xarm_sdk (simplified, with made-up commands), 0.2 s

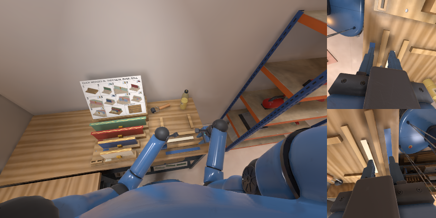R 377 -305 135, 8 23 -97, -100 0 -8, 36. L 378 -40 132, 8 1 -100, 100 0 8, 36. Base. Camera 102 -12 933, 58 -9 -81, -15 -99 0
right.set_servo_cartesian([377.1, -305.1, 134.9, -175.3, 13.3, -88.7])
right.set_gripper_position(324)
left.set_servo_cartesian([378.5, -40.2, 132.2, 175.1, -0.7, 90.3])
left.set_gripper_position(323)
base.move(0.0, 0.0, 0.0)

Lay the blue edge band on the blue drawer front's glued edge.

right.set_servo_cartesian([366.2, -322.0, 88.4, -177.9, 13.0, -89.4])
left.set_servo_cartesian([368.0, -58.8, 85.3, 177.8, -0.1, 90.3])
base.move(0.0, -0.1, 0.0)
